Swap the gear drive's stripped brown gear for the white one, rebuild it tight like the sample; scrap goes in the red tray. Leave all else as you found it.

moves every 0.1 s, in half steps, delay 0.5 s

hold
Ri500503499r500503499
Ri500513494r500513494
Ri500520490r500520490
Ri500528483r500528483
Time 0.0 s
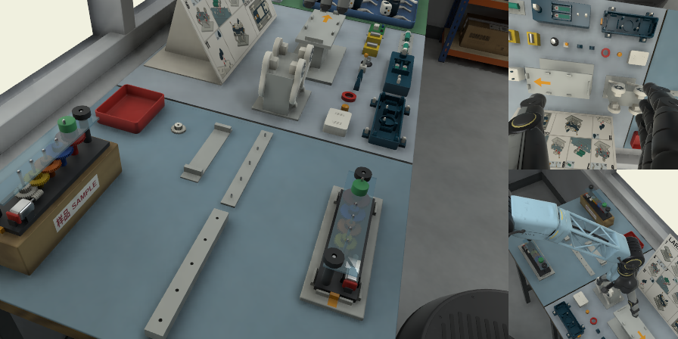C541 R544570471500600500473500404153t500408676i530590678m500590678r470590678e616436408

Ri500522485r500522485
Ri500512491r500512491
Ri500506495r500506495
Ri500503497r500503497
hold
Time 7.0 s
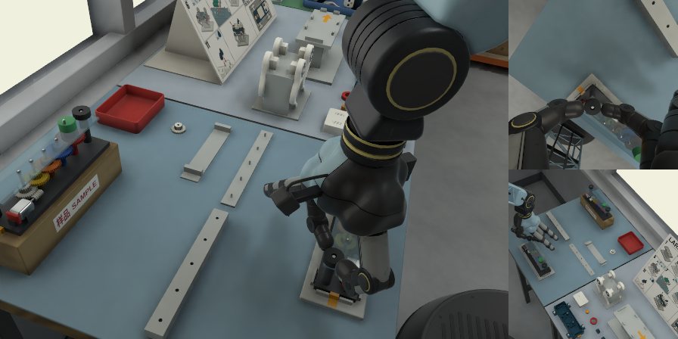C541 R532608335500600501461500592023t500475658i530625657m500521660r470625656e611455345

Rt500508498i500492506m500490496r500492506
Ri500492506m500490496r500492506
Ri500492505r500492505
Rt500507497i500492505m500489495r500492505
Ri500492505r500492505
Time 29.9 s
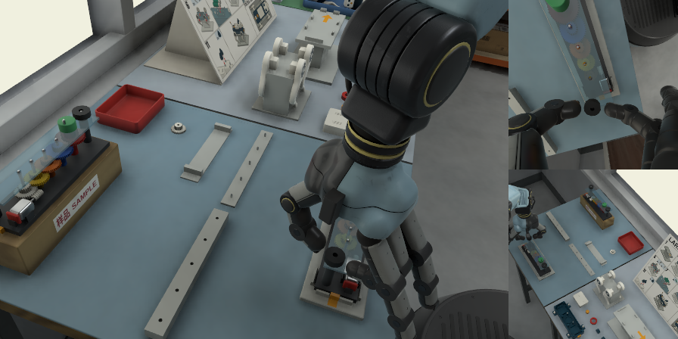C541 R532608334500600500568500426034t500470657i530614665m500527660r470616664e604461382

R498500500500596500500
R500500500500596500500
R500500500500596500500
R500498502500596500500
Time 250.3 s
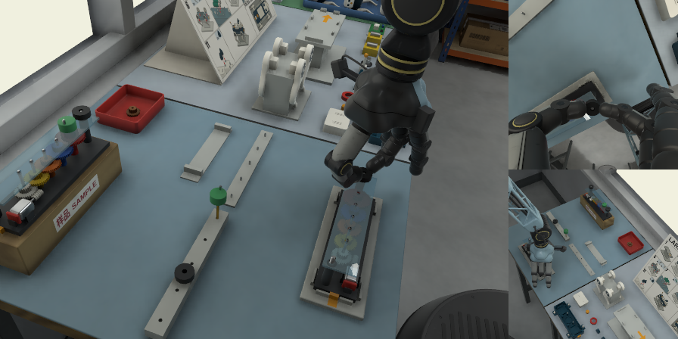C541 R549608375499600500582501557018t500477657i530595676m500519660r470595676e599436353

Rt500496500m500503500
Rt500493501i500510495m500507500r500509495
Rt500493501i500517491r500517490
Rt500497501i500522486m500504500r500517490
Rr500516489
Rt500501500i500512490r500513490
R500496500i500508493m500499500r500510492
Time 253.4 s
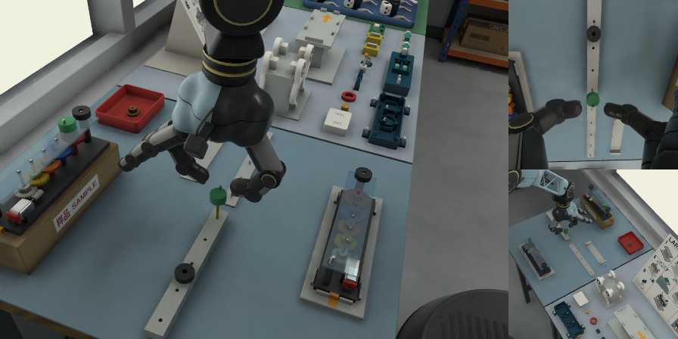C541 R495605361497600501406496534032t500471658i530624657m500526660r470623659e579453369

R502524500
R500530500
R500526500
R500514500
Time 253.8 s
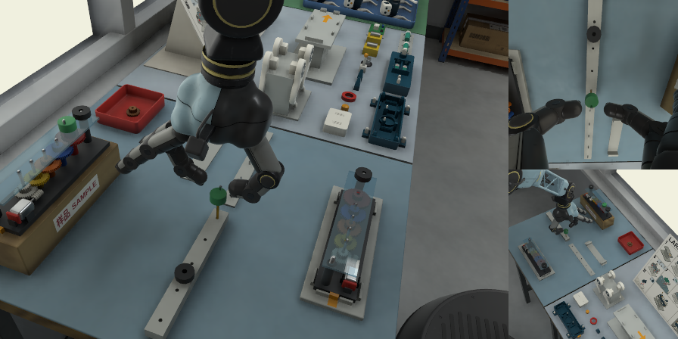C541 R494605361496600501406496533032t500471658i530624657m500526660r470623659e578453369

hold
hold
Rt500502500m500499500r500502498
Rt500505500m500495500
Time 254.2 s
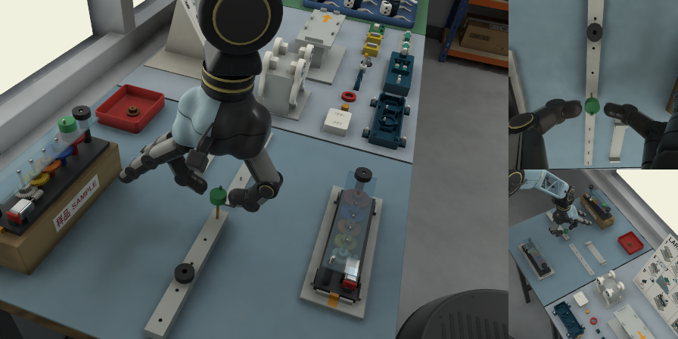C541 R494610361496600501406496533032t500471658i530624657m500526660r470623659e576455369

hold
Rt500504500m500495500
Rt500503500m500495500
Rt500503500m500495500
Rt500500499m500498499
Rt500502498i500495504m500494497r500499500
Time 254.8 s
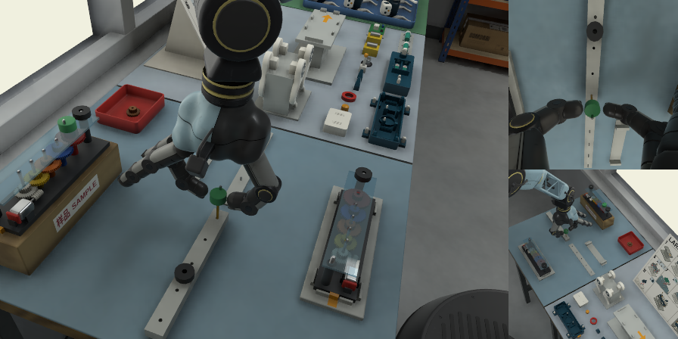C541 R495611361496600501406496533027t500473658i530624657m500524660r470622659e575456369

Rt500505496i500493506m500490494r500496504
Rt500506496i500492506m500489494r500493506
Rt500508497i500492506m500488495r500493505
R500496502i500492506m500489496r500493505
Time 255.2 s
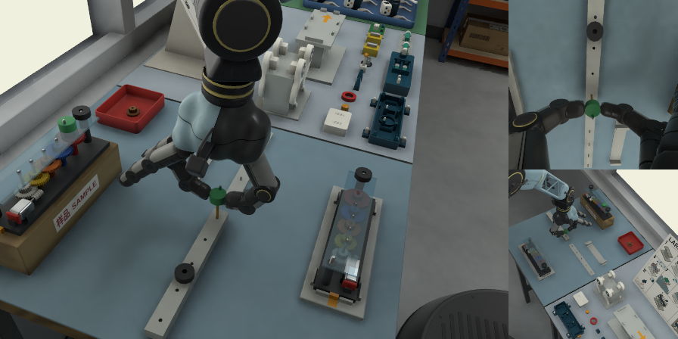C541 R495611361496600501406496533021t500476658i530624657m500520660r470622659e575456369

R500490502i500492505r500493505
R502482500i500492505m500489495r500493505
R502474500i500492505
R502458500i500492505r500498501
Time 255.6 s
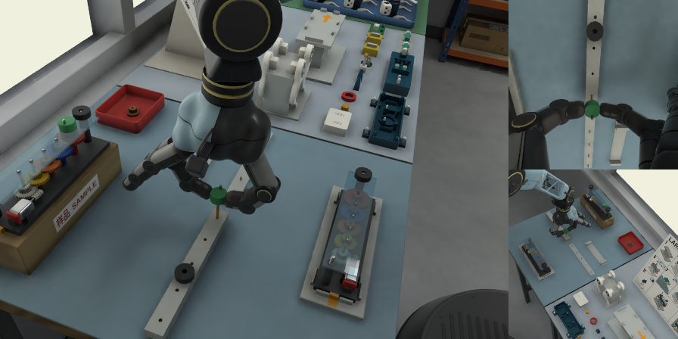C541 R495611361496600501406496533019t500476657i530617663m500518659r470616664e575456369

R506442501i500492504r500501499
R524436503i500492504m500488494
R547438505i500493503r500498501
R571448509
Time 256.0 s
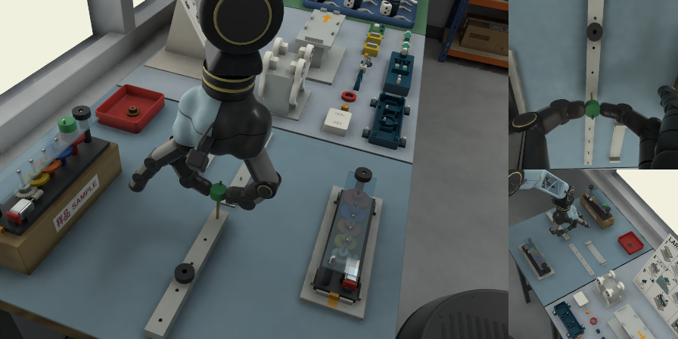C541 R495608361496600501406496533019t500477657i530608669m500519660r470608670e576455369

R590462511r500496502
R600476512i500499501r500496502
R604488511
R604494513r500496502
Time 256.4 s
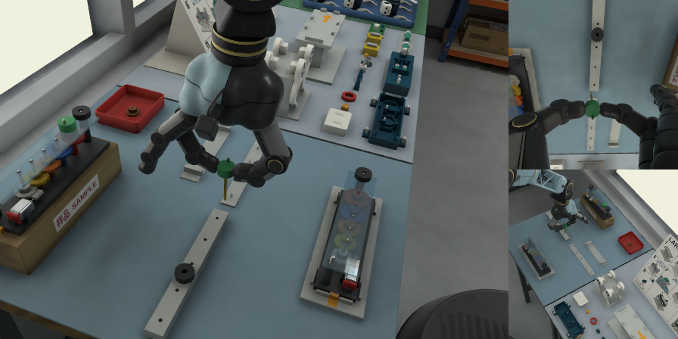C541 R498597361496600501406496533019t500477657i530598674m500519660r470607671e583448369

R604498513
R600500512
R590504511r500497501
R565508507
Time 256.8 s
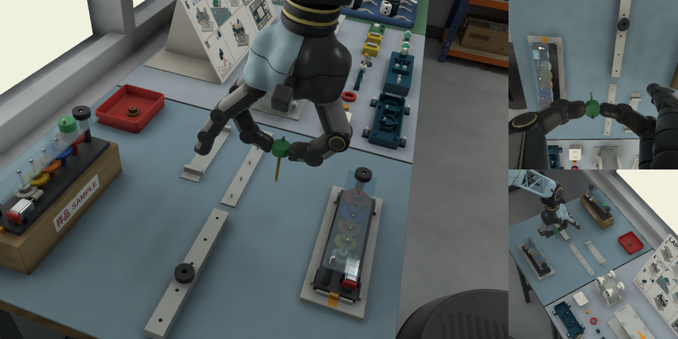C541 R517589363495600501406495533019t500477657i530595676m500519659r470602673e598437369

R543512506
R521510504r500497501
hold
hold
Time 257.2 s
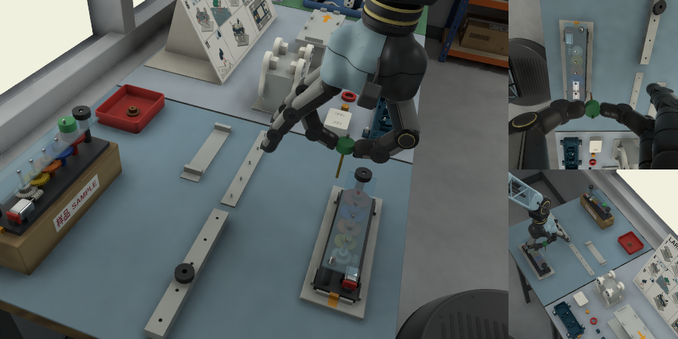C541 R539589366495600501406495533019t500477657i530595676m500519659r470599675e612429368

hold
hold
R498504500
R498506498502500500500
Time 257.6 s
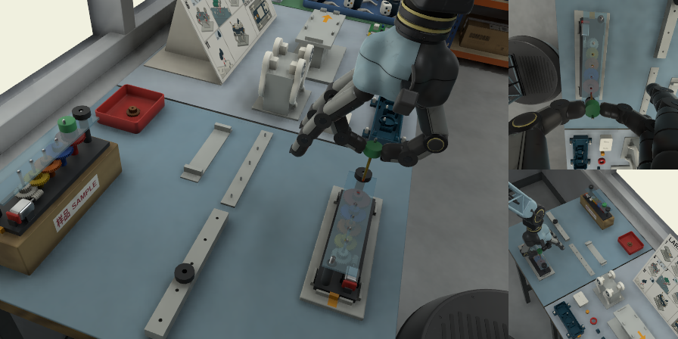C541 R546591367496600501406495533019t500477657i530595676m500519659r470595676e616427368

hold
hold
hold
hold
R500502500
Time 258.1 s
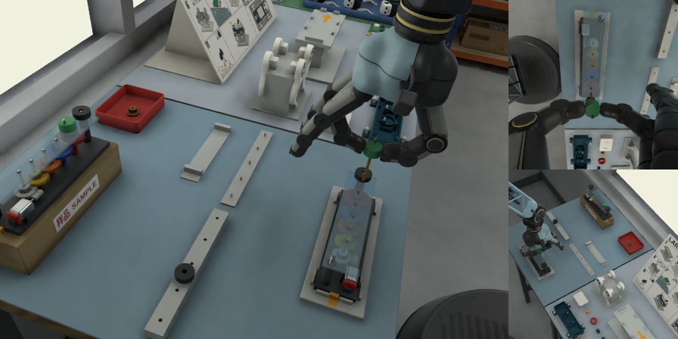C541 R546591367496600501406496533019t500477657i530595676m500519659r470594676e616427368

R500510500e501510508
R500524500e501524508
R500534502e502536504
R500532500e502532500
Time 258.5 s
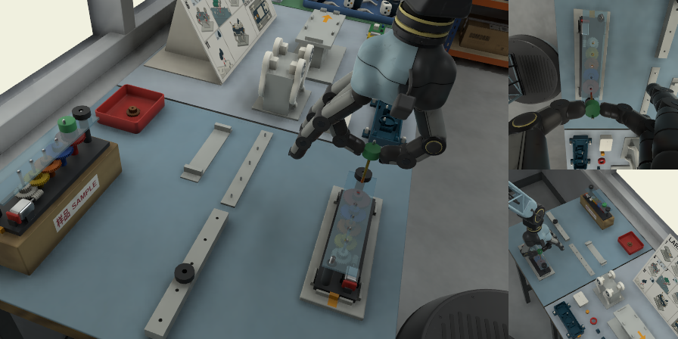C541 R546592367496600502406496533019t500477657i530595676m500519659r470594676e615427368

R500518500e502520500
hold
hold
hold
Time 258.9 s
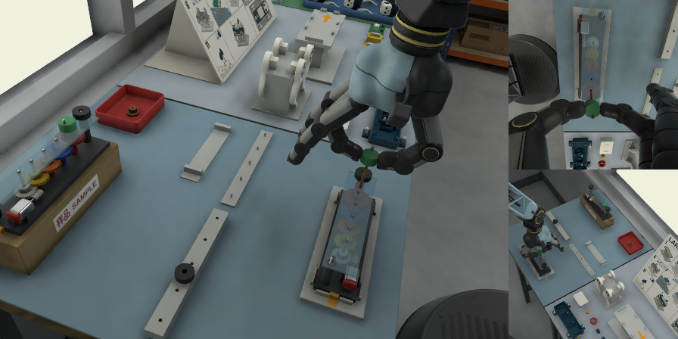C541 R546595367496600502406496533019t500477657i530595676m500519659r470594676e615430369

hold
R500502500
R500512500e500512500
R500530500e502530500
R500542500e502542500
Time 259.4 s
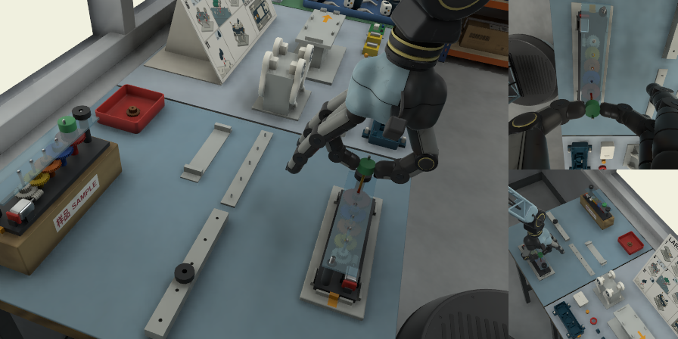C541 R546599367496600502406496533019t500477657i530595676m500519659r470594676e615434369

R500542500e502542500
R500532500e502532500
Re502518500
hold
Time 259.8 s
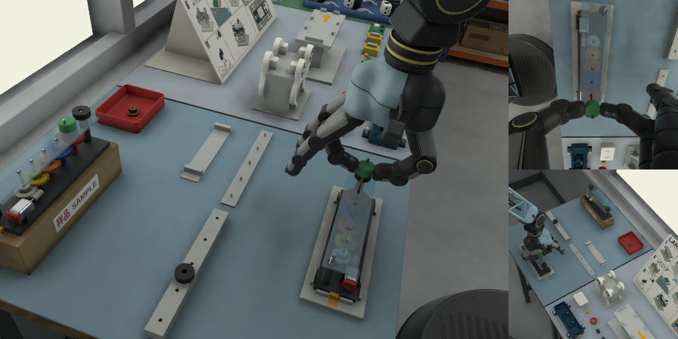C541 R546601367496600502406496533019t500477657i530595676m500519659r470594676e615435369

hold
R500502500
hold
hold
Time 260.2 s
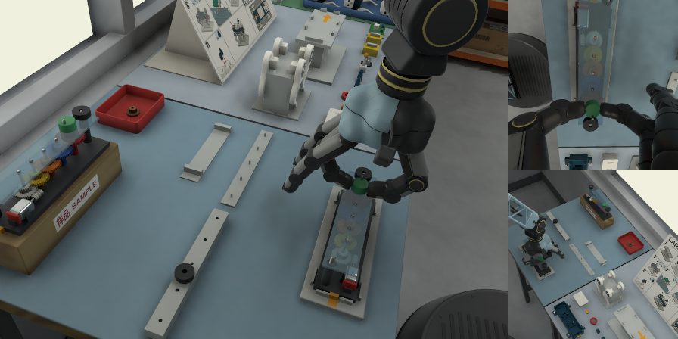C541 R546609367496600502406496533019t500477657i530595676m500519659r470594676e615444369

Rt500505498m500490495
Rt500502499m500496498
Rt500499500m500500501
Rm500501500
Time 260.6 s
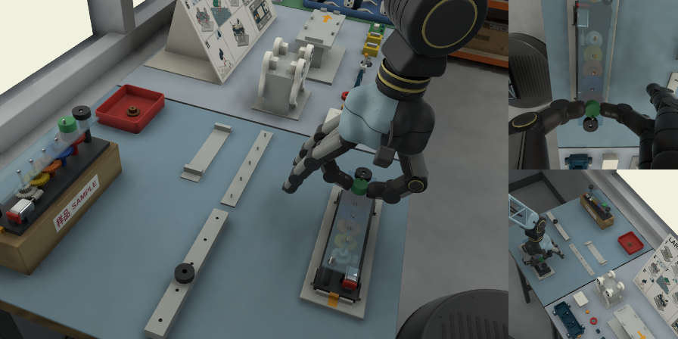C541 R546609367496600502406496533019t500477657i530595676m500519659r470594676e615444369

Rt500499500
Rt500499500m500501499
Rt500497500m500502500
Rt500494500i500509496m500506499r500509496
Ri500519490m500506500r500517491
Rt500498500i500519489m500504500r500517491
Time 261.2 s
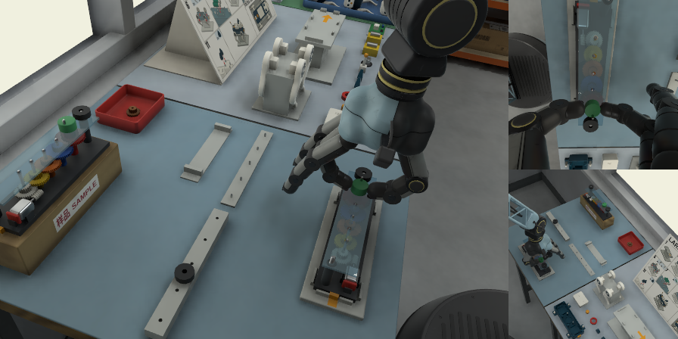C541 R546609367496600502406496533021t500476657i530595676m500520660r470594676e615444369

Ri500515490r500516489
Ri500510492r500514490
Ri500510492r500511491
Ri500507494r500507494
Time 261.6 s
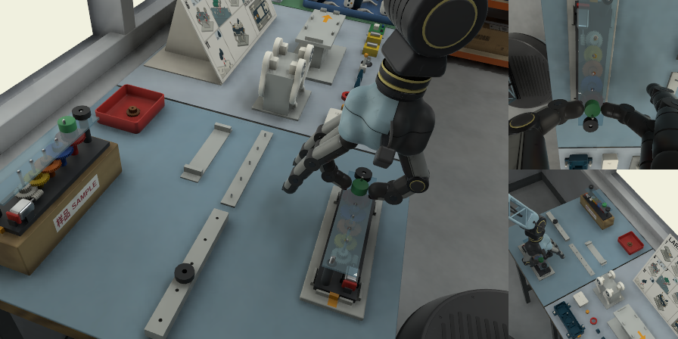C541 R546609367496600502406496533026t500473657i530596676m500523660r470596676e615444369

hold
Rr500502498
Ri500502498
R500498500t500501500m500499500
